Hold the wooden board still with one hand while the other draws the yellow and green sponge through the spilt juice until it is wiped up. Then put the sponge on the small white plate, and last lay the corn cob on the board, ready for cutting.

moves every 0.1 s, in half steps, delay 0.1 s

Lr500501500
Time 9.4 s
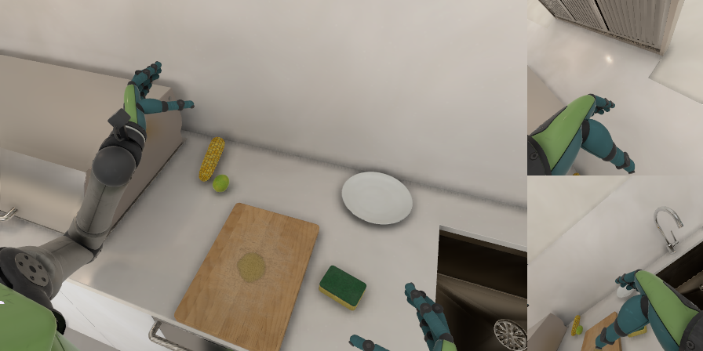C546 R542632308446520581581487557096t515488623i521606624m504606625r487607622l472604602e523679192 L450602421572508569562537431096t515512623i521394624m504394625r487393622l472396602e385680375

R500506506499498498500t500501500r500496500l500497502 L506506502499502502500t500494501i500506501m500506500r500506500l500504502
R503518518497494495500t500513503i500493502m500496500 L513518504497504503500t500489501i500511501m500512500r500512500l500509504
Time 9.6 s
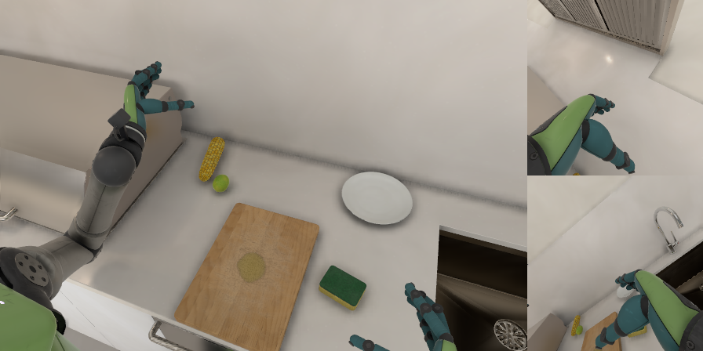C546 R542632308445520581581487557096t515488623i521606624m504606625r487607622l472604602e523679192 L451602421572508569562537431096t515512623i521395624m504394625r487394622l472396602e385680375

R506536537495490488500t500502501i500498501m500497500r500498500l500499501 L527538507495510509500t500488501i500512501m500512500r500512500
R511554557493484481500t500511502i500496501m500497500r500499500l500499500 L545558510492516512500t500487500i500512500m500512500r500512500e478512482
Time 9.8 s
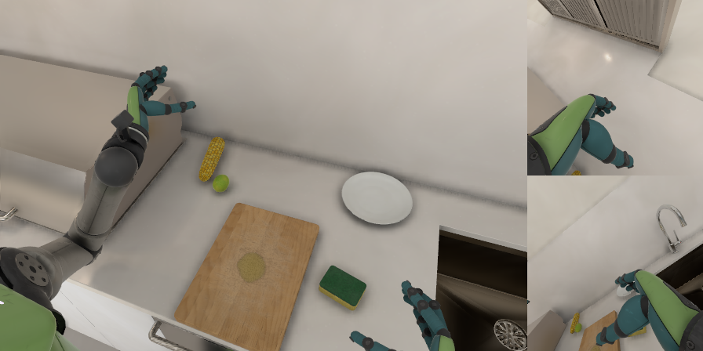C546 R542635311444523579579486560094t515494625i521602625m504604625r488603622l472602604e523679194 L453605422573511567560538429085t515504624i521403626m504403625r487402622l472402605e385680374

R512566570491480479500t500497499i500501500m500498500 L555572513491518516500t500488500i500511500m500512500r500512500l501506503e474510480
R513574574490478476500 L559580512490520520500t500488500i500511500m500512500r500512500l501510503e476508483
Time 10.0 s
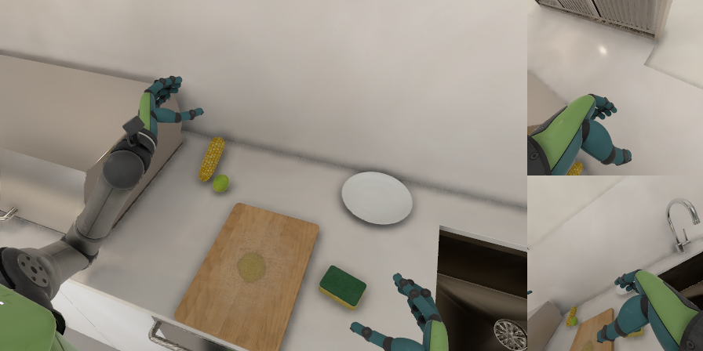C546 R543642318441530575573482565090t515497625i521601626m504603625r488603622l472600605e525680198 L458612423577517562553538424071t515496624i521411626m504409625r488409622l472405606e383682372

R514578577488476476500 L558584508488522520500t500488500i500511500m500512500r500512500l501512502e475506485
R514576578489478474500i500499500 L557586503488524520500t500494500i500502500m500501500r500505500l500509501e477502487
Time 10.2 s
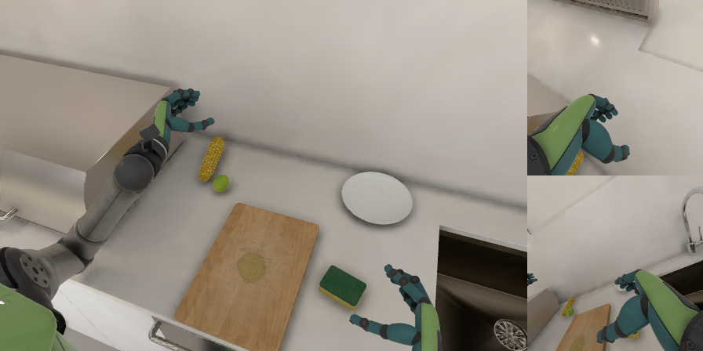C546 R544650325437538568566479572094t515494624i521602625m504602625r488602622l473598606e527680206 L465621423579525555544539419056t515489624i521418626m504417625r488417622l473412609e380683370

R512576578489478474500t500499500 L554588498488524520500t501480497i500510499m500504499r500504500l500507500e475498491
R512578576489478474500 L552588492488524522500t500499500i500504500m500504500r500503500l500503500e477496494
